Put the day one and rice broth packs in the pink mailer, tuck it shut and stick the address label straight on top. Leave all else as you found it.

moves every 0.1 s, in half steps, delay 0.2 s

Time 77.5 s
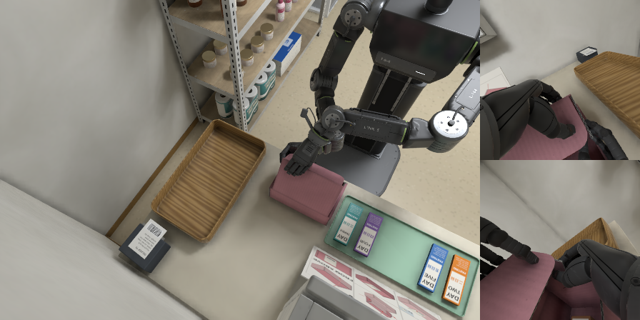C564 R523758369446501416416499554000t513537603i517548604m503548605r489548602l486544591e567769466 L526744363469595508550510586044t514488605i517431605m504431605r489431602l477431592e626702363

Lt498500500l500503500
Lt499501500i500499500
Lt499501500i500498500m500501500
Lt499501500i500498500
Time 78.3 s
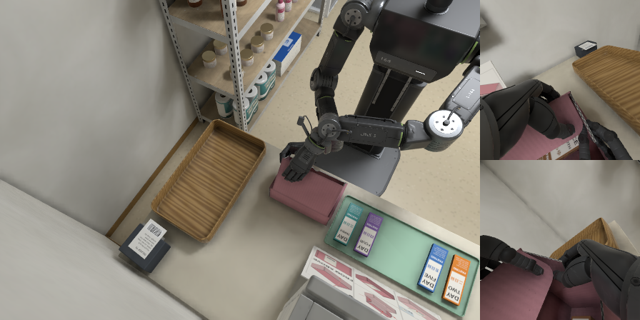C564 R523758369446501416416499554000t513537603i517548604m503548605r489548602l485544591e567768466 L524748361471595512551505586046t513489604i517431605m503431605r489431602l477434592e624703364

Rt502511496i500494498r501498500l495501501 Lt500497500m500501500
R502504500t501504498i500498499m500498499r500499500l498500500 Lt500495500i500501500
R502498500t500499500i500501500m500501500r500501500l500501500 L502506500t500494500i500502500m501502500
R500494502i500501500l500501500 L502506500498500500500
R502494504l498500500
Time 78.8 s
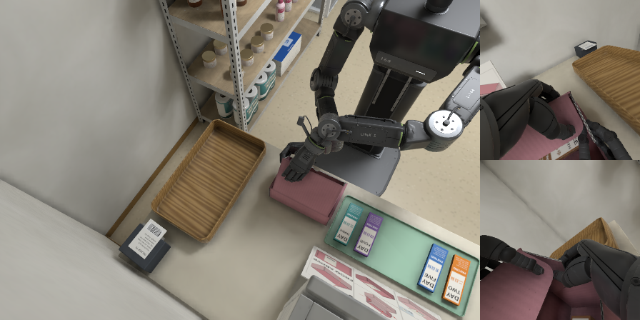C564 R523758369446500416416500554000t514536603i517548604m503548606r489548602l486545591e567768466 L524749361471595512551505586046t513490604i517431605m503431605r489431602l477434592e624704364

R510494517t500499500m500501500r500501500l499501500 L504504502498500502500t500497500m500501500
R521494534t500497500i500503500m500503500r500503500l500503500 L504504502498500502500t500499500i500499500
R523492554t500488500i500511500m500509499r500507500l499513500 L504504504
R514488570t500488501i500513500r500508500l496513501e524510563 L504504504498500502500t499500500i500498500
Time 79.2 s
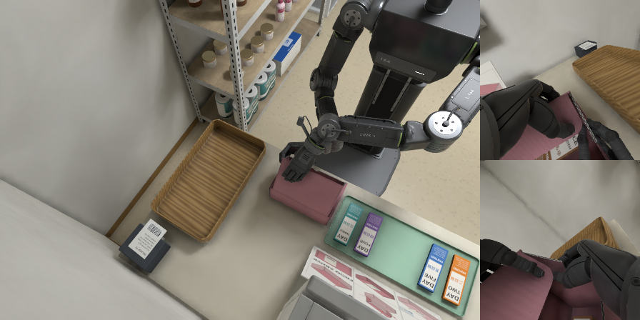C564 R523757370446499416416500554002t513535603i517550605m503550606r489550602l484545591e567768467 L524749361471595511551506586043t513488605i517432605m504431605r489431602l477434592e624703364

R475482574t500490501l495509500e522508566 L507512511489500507500m499500500
R431476574i500502501m500502500l496503500e510504563 L512522519477500512500r500501500
R399470573t500497501i500496501l497502500 L516530526468500517500t500496500i500501500m500501500e518544496
R391468570m500499500l498502500 L517536528466500521500t500492499i500503500m500503500
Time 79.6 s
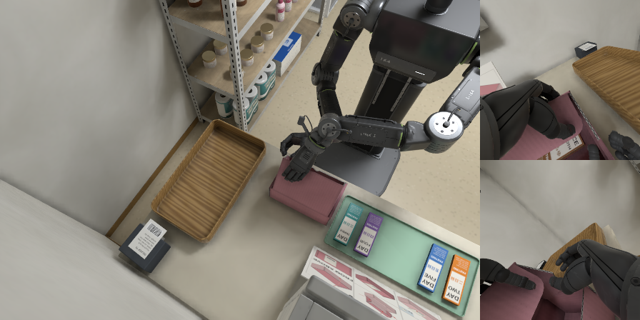C564 R523755381446499416416501554024t513523604i517562605m503558605r489558602l480557591e570770479 L525750361469595508551510586046t513490605i517430605m503431605r489430602l477434592e625705363

R419474551 L517540528466500523500
R455484528l499501500 L518542526464500523500t500492499i500503500m500504500
L516546526464500523500r500501500l500501500e507558515
L514546521466500521500t500496500i500501500m500503500e510568519
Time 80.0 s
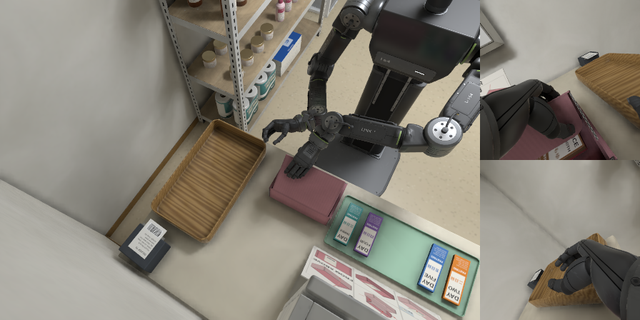C564 R507751392446498416416500554024t513521605i517558606m503558605r489558602l478559591e564768487 L527755365458590489548532581044t513488604i517432605m503430605r489430602l477433591e628712363

L510536517476500516500t500497500
Lt500498500i500499500m500502500
Lt500498500r500501500
Lt500498500r500501500
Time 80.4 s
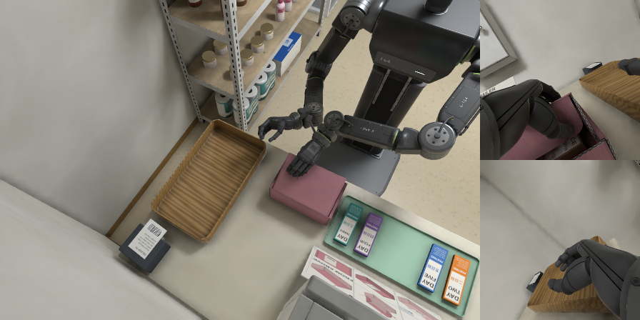C564 R506750392446498416416500554024t513521605i517558606m503558605r489558602l477559591e564768487 L528760368449582475544550574044t513488604i517432605m503430605r489429602l477434591e629720365

Lt500497500i500501500
Lt501493500i500502500m500504500
Lt501491499i500503500r500502500l499501500
L502502502504500498500t501495500i500502500m500502500r500501500
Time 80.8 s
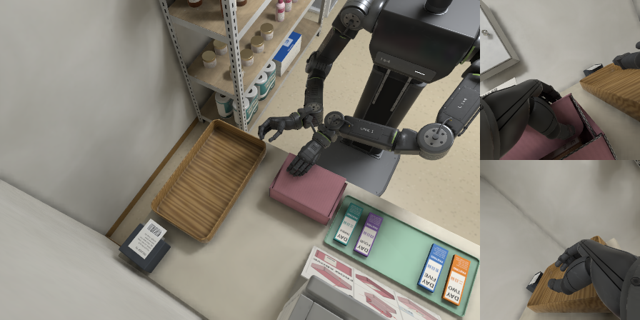C564 R506750392446498416416500554024t513521605i517558606m503558605r489558602l477559591e564768487 L528761368448581473544552573047t513490605i517431605m503430605r489429602l477433591e629721366

L504500504513500493500t500501500i500499500m500501500r500501500l501500500
L503498508523500488500t500502500i500498500m500499500r500499500l501499500
L505496511528500485500t500502500i500497500m500498500r500498500l500498500
L505498513530500483500t500501500i500497500m500499500r500498500l500498500
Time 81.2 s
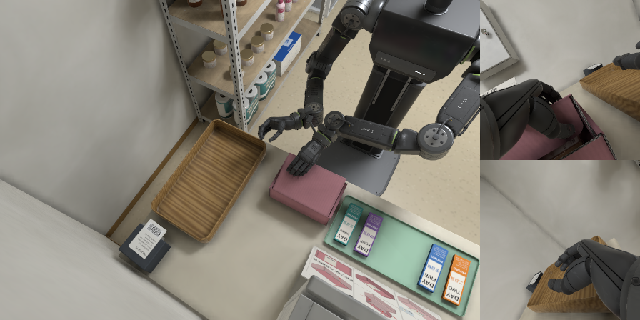C564 R506751392446498416416500554024t513521605i517558606m503558605r489558602l477559591e564768487 L529761368450583475545549575048t513491605i517431605m503429605r489428602l477433591e629721366

L505498513530500483500t500501500i500497500m500499500r500498500l500498500
L507502513530498483500t500506500i500493500m500495500r500494500l500490499
L507506511528498485500t500512500i500488500m500489500r501491500l500487497
L507508511526500484500i500491500m500489499r501491500e496492500
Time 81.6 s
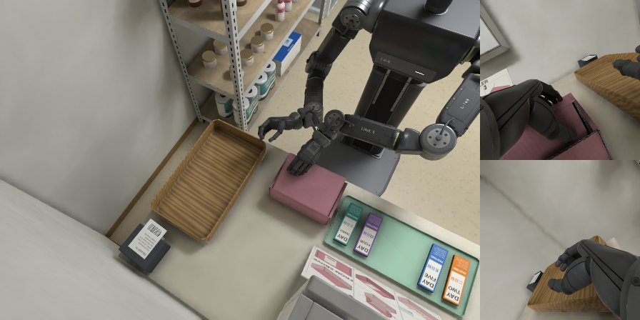C564 R506751392446498416416501554024t513521605i517558606m503558605r489558602l477559591e564768487 L530761371458590490549532581058t513496605i517427605m503423605r489423602l477430591e629719365

L507512509523500486500t500506500i500494500m500491500r501492499l500494497e498494500
L507514509521500488500r500494500l499496498e498496500
L507516509519500490500
L507518507517500492500m499501500r499499500
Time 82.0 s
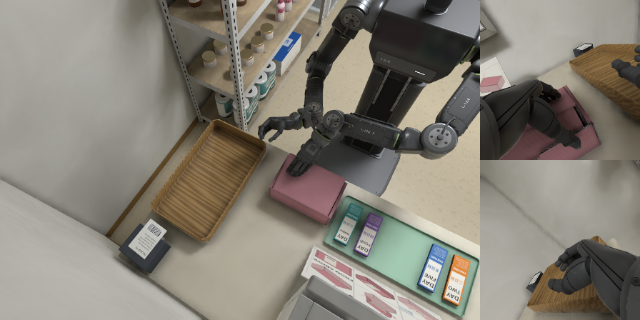C564 R506751392446498416416500554024t513521605i517558606m503558605r489558602l477559591e564768487 L531762373466594502550516585080t513507604i518416606m504410605r490411601l478419589e629718365

L505518507515500491500m499504500r499501500
L506518505m499506501r499503501
L506518505506500497500m499508501r499504501
L506516503m499508502r499505501
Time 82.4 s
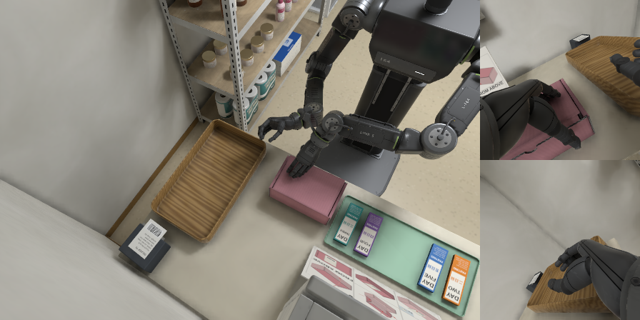C564 R506751392446498416416501554024t513521605i517558606m503558605r489558602l477559591e564768487 L531764374470595510551507586080t513506605i518415606m504407604r490407601l477417588e629719365

Lm499508501r499505501
Lm499507501r499506501
Lm499508501r499506502
Lm499508502r499507502
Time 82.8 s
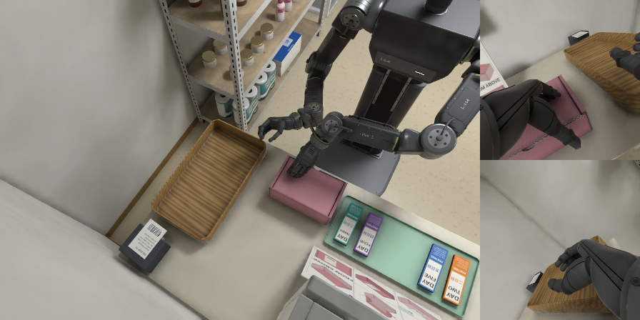C564 R506751392446498416416500554024t513521605i517558606m503558605r489558602l477559591e564768487 L532766374471595512551505586080t513506605i518415606m504411604r490409601l477416588e629720365

Lm499509502r499507502
R502498502502500502500 L502504502t500498500m499507501l500502501
R500502504514500505500 L502478502t500496500i500506500m499510501r499510501l500505502
R497506506527500509500 L502448502t500496500i500509500m499512500r500513501
R497506508539498512500 L502442502t500496500i500503500m500505500r500510500l500504502
R499506508543498514500 Lt500496500i500502500m500504500
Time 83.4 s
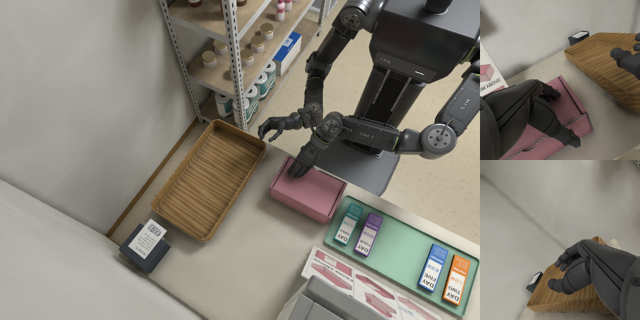C564 R506751392446501416416497554024t513521605i517558606m503558605r489558602l477559591e563768488 L532765374471595512551505586072t513503605i517419606m503419606r489417602l477421590e629719365

R499506508545498514500 Lt500496500i500502500
R499504506547500514500 L504494500t500496500i500502500m500502500
R500502504547500514500 Lt499500500i500499500
R500500502547500514500 Lt500495500i500499500m500502500
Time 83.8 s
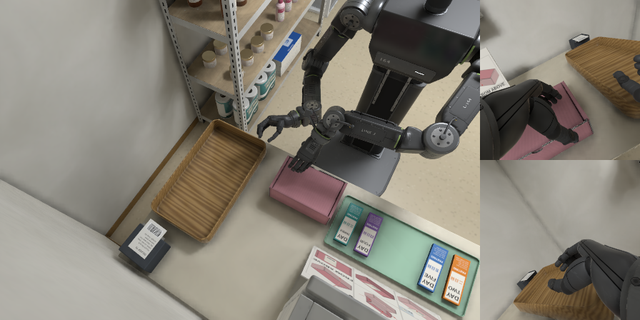C564 R505753394446517418416478550024t513521605i517558606m503558605r489558602l477559591e559766490 L532759375471595513551504586062t513499605i517424606m503424606r490424602l477423591e629717364

R500498500547498514500 Lt500499500m501500500
R498496500545498514500e482492496 Lt500498500i500499500m500501500
R498492498545498512500e495500489 Lt500492500i500504500m500502500
R496490496545500514500e506506482 Lt500501500i500502500m500499500
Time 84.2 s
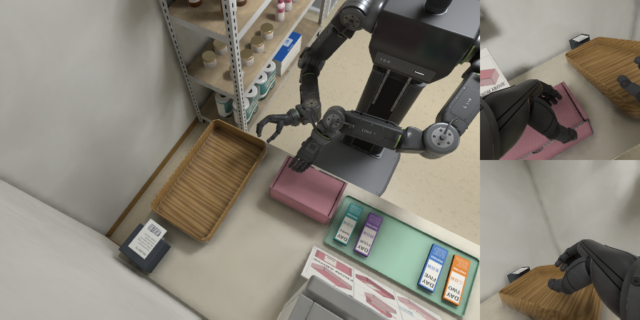C564 R505754394444534424419459541024t513521605i517558606m503558605r489558602l477559591e555764491 L532759375471595513551504586059t513496605i517423606m503425605r490424602l477423591e629717364

R497486494547500514500e508508477
R493484493547500514500e498502478
R491480493547498514500e494500475
R489476493543498512500e494500473
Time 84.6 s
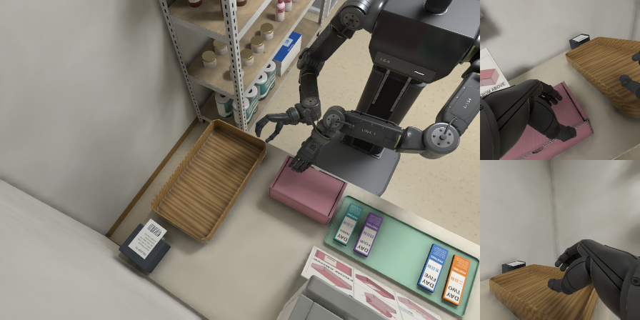C564 R504753394442547434422445530024t513521605i517558606m503558605r489558602l477559591e556765489 L532759375471595513551504586057t513494605i517425606m503425605r490424602l477423591e629717364

R492482495531498509500e498502478
R498488498518500506500
hold
hold
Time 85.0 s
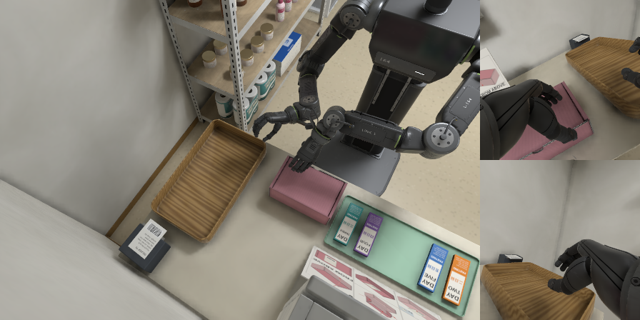C564 R501750393438558447426434513024t513521605i517558606m503558605r489558602l477559591e555765485 L532759375471595513551504586059t513497605i517425606m503424605r490424602l477423591e629717364

hold
R502498500
hold
L504498500
R504498498 L506496501
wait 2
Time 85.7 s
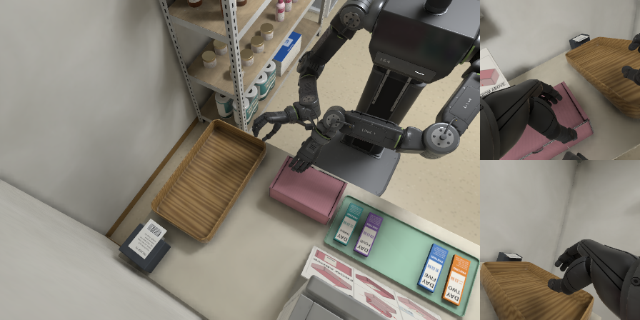C564 R501750393438558448427433512024t513521605i517558606m503558605r489558602l477559591e555765484 L532759375471595513551504586059t513497605i517425606m503424605r490424602l477423591e629717364

hold
hold
B500499501
B500493509
B501484521
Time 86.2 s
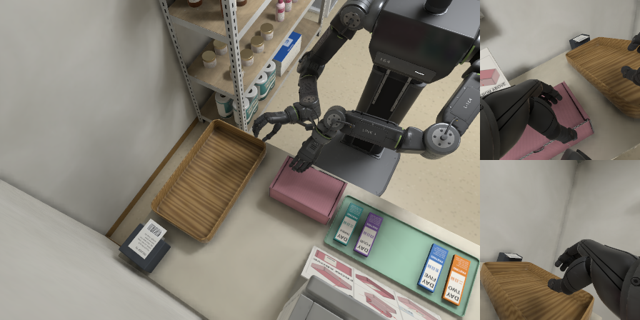C564 R501750392438558448427433512024t513521605i517558606m503558605r489558602l477559591e555765484 L532758375471595513551504586059t513497605i517425606m503424605r490424602l477423591e629716364

B503474535
R496500504 B504464547
B505456558
B506449566
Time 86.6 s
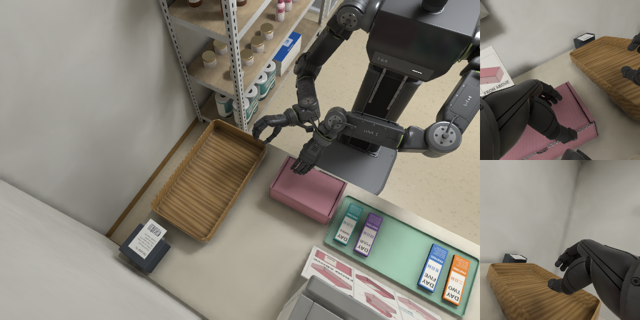C564 R501749387441558445426433508024t513521605i517558606m503558605r489558602l477559591e549765482 L533758371470595511546504589059t513497605i517425606m503424605r490424602l477423591e629716366

B507445573
B508442577
B508441579
B508441578
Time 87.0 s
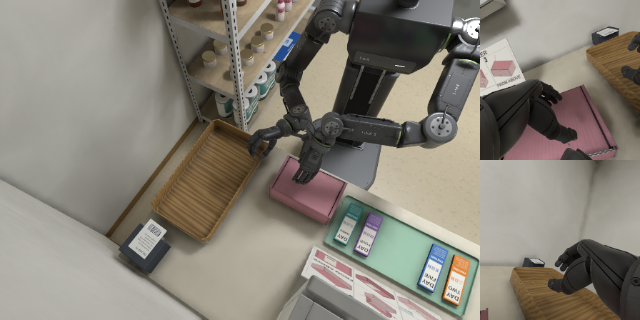C564 R498750371452558435426433495024t513521605i517558606m503558605r489558602l477559591e529765473 L532758361469595505529504596059t513497605i517425606m503424605r490424602l477423591e629716374

B508444575
B507448568
B506454560
B504462550
